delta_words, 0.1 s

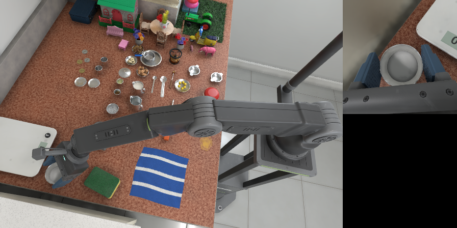R -277 690 120, -67 61 -43, -54 0 84, 66. Camera 741, 10 89 44, 99 -11 0

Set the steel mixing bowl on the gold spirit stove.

R right 3 up 36 away 5 cw 1 close 10
